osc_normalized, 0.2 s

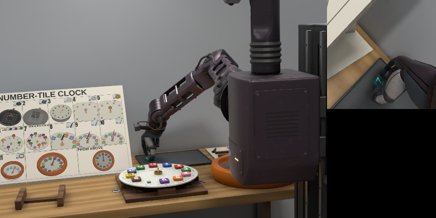R 249 -702 795, 0 0 -100, 23 -97 0, 18, tips 14 18 90, 14 61 91, 6 36 62, -9 34 55, -18 33 50. Base. Camera 391 1105 1276, -11 -98 -17, -99 12 -4

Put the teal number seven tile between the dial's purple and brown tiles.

[0.011, 0.001, -0.065, 0.000, 0.000, 0.000, 0.56, 0.000, 0.000, 0.000, 0.000, 0.000, 0.000, 0.000, 0.000, 0.000, 0.000, 0.000, 0.000, 0.000, 0.000, 0.000, 0.000, 0.000, 0.000]
